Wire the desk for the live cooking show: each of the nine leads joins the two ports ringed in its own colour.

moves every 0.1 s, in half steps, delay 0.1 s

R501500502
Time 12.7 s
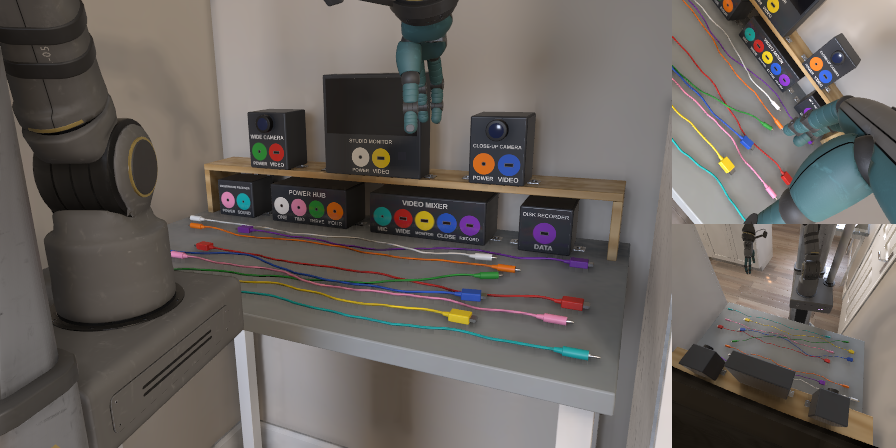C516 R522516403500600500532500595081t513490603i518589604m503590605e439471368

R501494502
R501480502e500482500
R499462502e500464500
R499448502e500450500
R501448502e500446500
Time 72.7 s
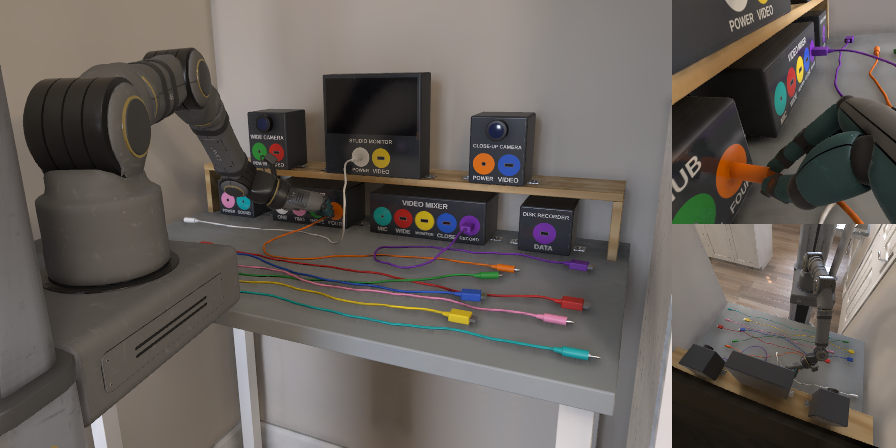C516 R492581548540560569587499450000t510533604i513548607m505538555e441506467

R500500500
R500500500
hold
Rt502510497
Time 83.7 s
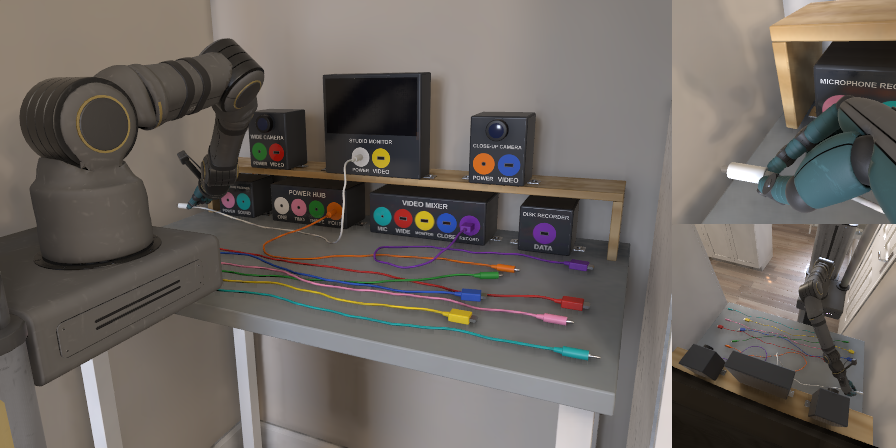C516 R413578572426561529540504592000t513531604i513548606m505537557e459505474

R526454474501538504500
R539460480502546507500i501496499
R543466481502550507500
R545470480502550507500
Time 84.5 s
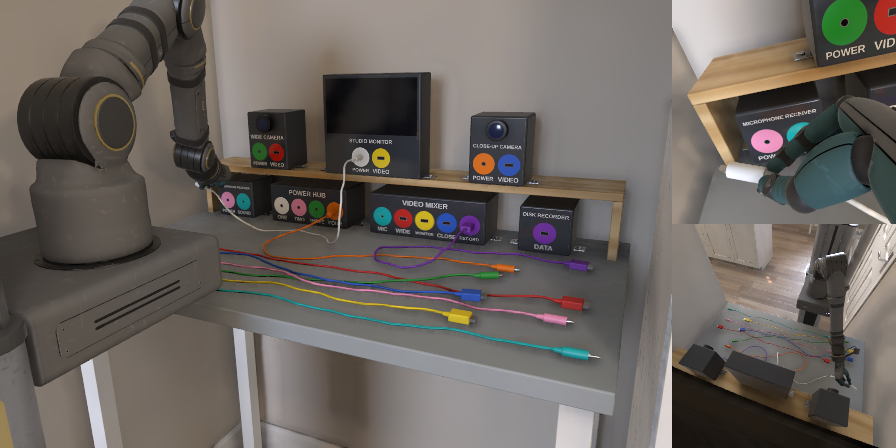C516 R426566564448556565581507558000t513531604i514547606m505537556e438478471

R552492471499550504500
R552492471499550504500
R552494471499550504500
R552492471501552504500
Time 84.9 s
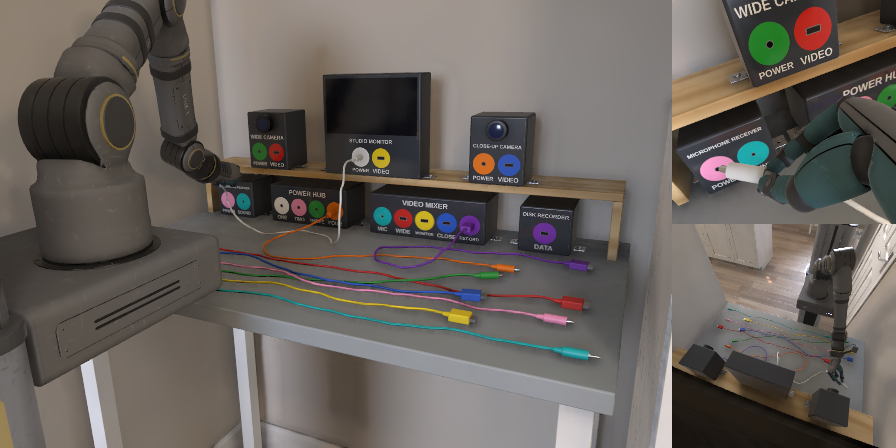C516 R434565560465555576593509536000t513532604i514547606m505537555e434475470

R552494469501552504500e471492498
R552492471498552506500
R551496473498550506500
R548500476498550506500
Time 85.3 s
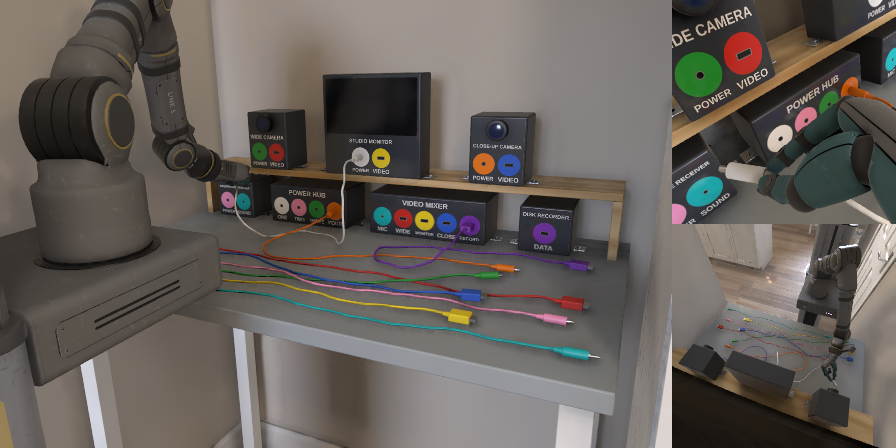C516 R443564556487554583599511508000t513532604i514547606m505537555e429474469

R545514481499550504500t501506498i500494498
R540526491497552503500t501504499i500496498
R535544500496552505500m500500501
R531558507496550505500m500500502
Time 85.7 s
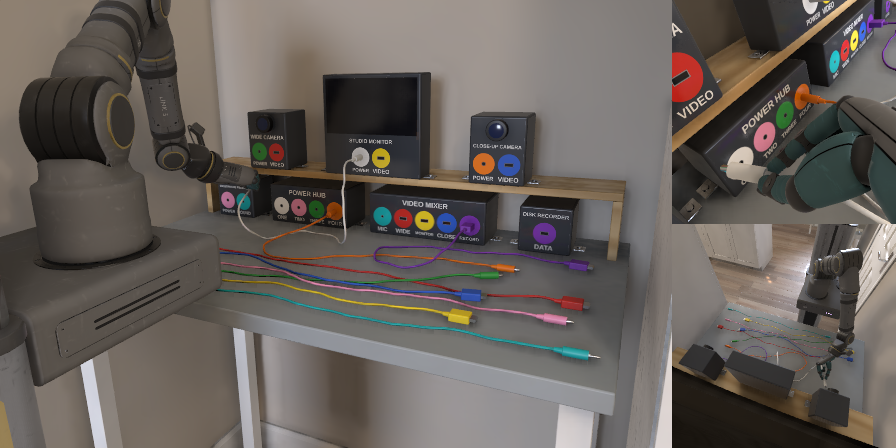C516 R452567553513555582596514475000t513531604i513547605m505537555e427478473

R527568514496546505500
R525566522496538505500
R523552527497526503500
R521534529
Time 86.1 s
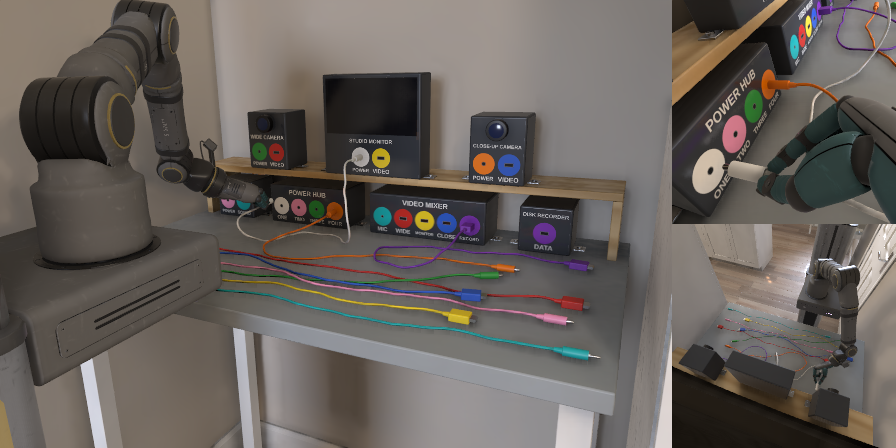C516 R457578557530558576587516453000t513531605i513547605m505537557e428491480

R517516521
R511508513
hold
R503500503
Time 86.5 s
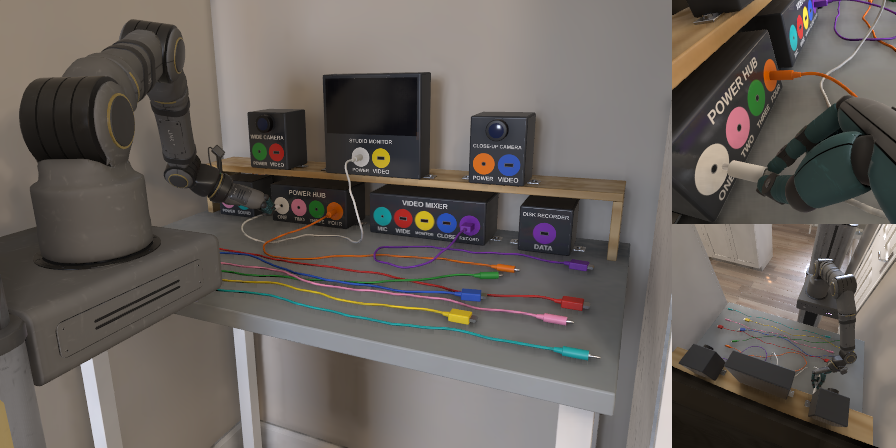C516 R459581560532558575586516451000t513531605i513547605m505537557e428496482

hold
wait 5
R502498499
hold
hold
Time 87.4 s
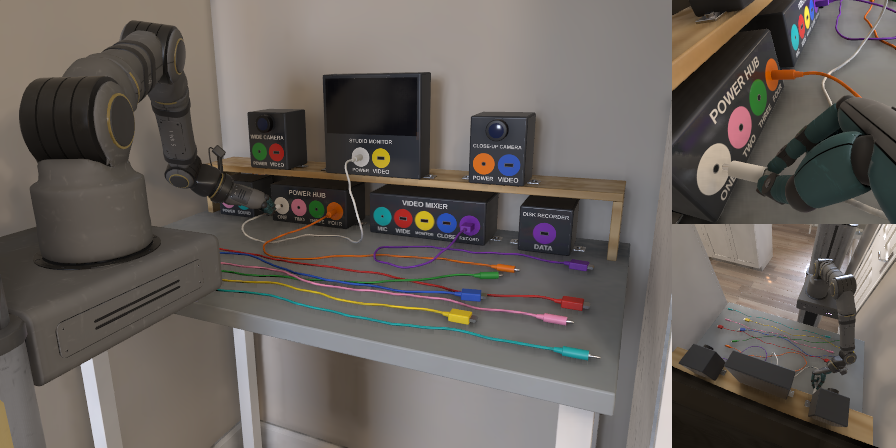C516 R459581560532558575586516452000t513531605i513547605m505537557e428496482

hold
R503500503498496501500
R506500508495492503500
R507500510
R507500510
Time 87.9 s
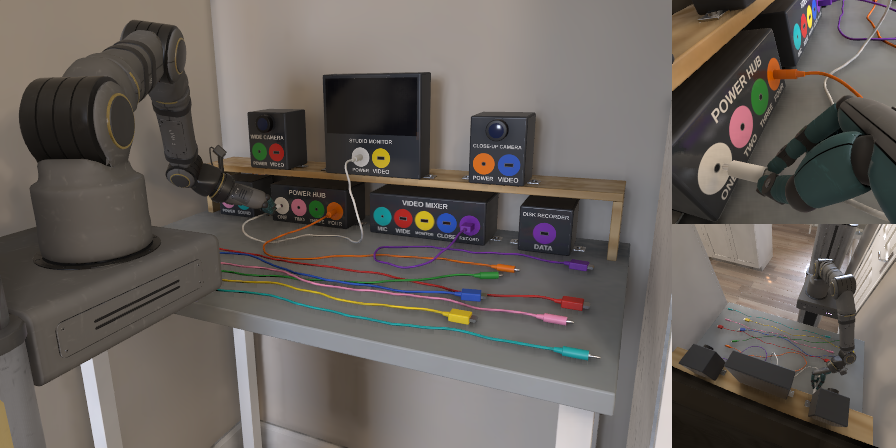C516 R459581560530559575587516453000t513531605i513547605m505537557e429496482

R507500512
R507498512
hold
Rt501505498
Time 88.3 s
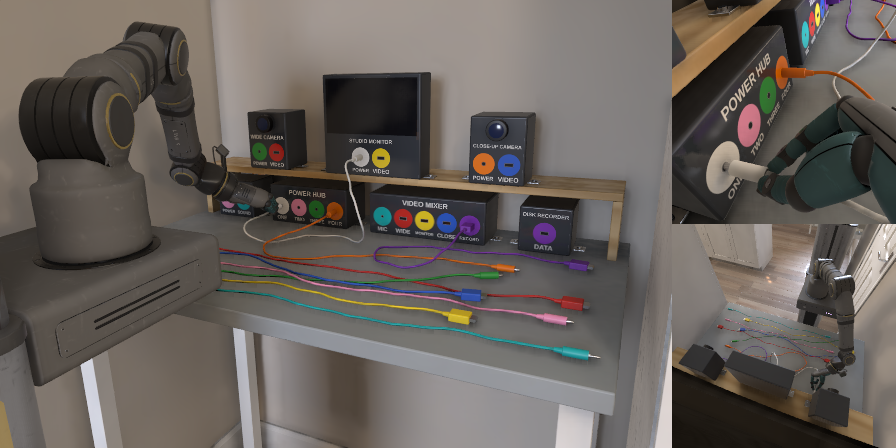C516 R460581562528560575588516454000t513531604i513547605m505537557e430497482

R505500505t501506498i501494499
Rt501507498m500500499
Ri501493498
hold
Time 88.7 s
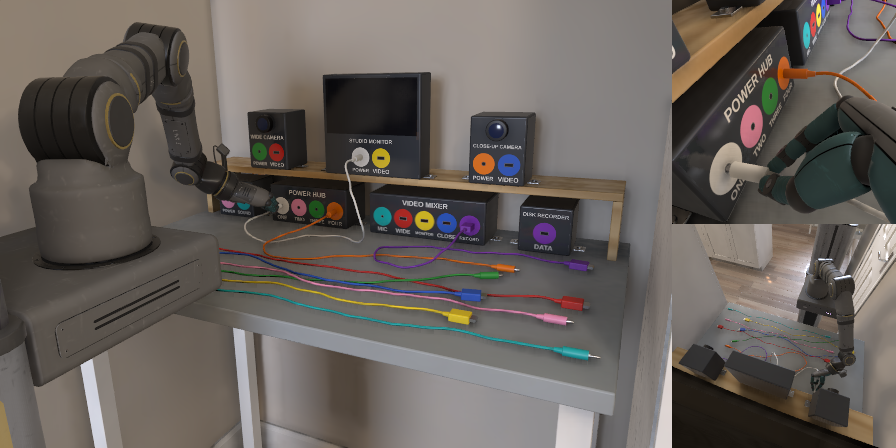C516 R460581562528560575588516454000t512532604i513548606m505537557e430497482

R504500507
R506500514t502507498
R509500519m500500501
R512498524
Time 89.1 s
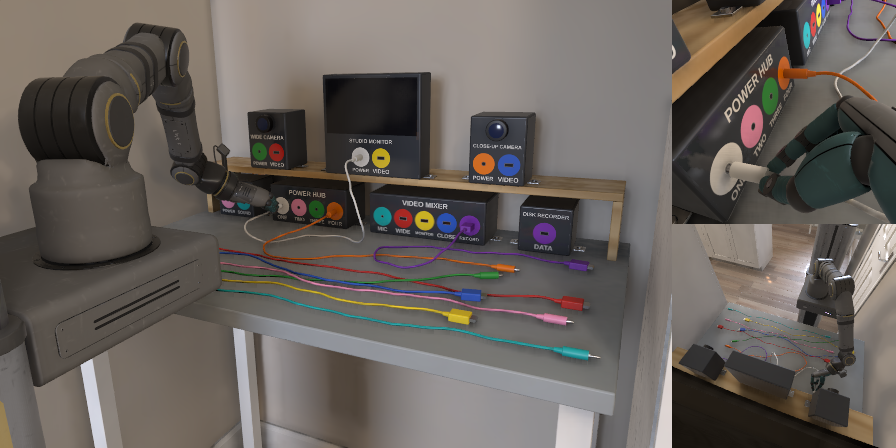C516 R460581563528560575587516454000t512532604i513547606m505537556e430497482

R511498526502498501500
Rt501506498
R507500512
R503500505
